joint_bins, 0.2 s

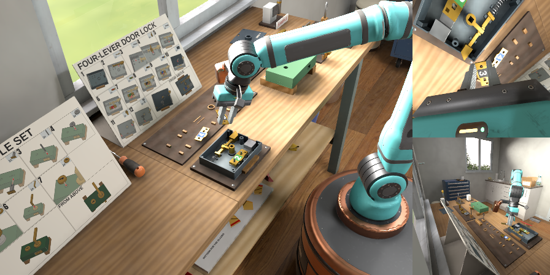R joints -49 -9 112 -3 62 76, 435 408 935, 20 16 -97, 42 88 23, 24. Camera -285 1117 1737, 57 -50 -65, -69 -72 -5

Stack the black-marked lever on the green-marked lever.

115 131 125 128 140 193 0
